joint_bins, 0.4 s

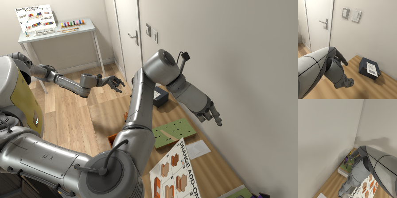R joints 80 69 -66 114 56 -105 143, 701 -343 445, 45 9 -89, 20 -98 0, 74, tips 9 -10 133, 16 112 134, 6 47 81, -11 43 71. L joints 4 55 -41 127 -16 -66 141, 559 301 150, 63 -44 -64, -57 -82 0, 31, tips 13 -18 134, 16 -83 135, 7 -48 80, -11 -43 71. Torso joints 849. Base. Camera 364 -690 908, 27 70 -66, 92 -39 -4

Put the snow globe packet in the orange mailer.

115 101 107 109 110 137 143 182 128 128 128 128 128 128 128 128 128 128 128 128 129 129 129 130 130 126 127 77 128 128 128 128 128 128 128 128 128 128 128 128 125 128 128 128
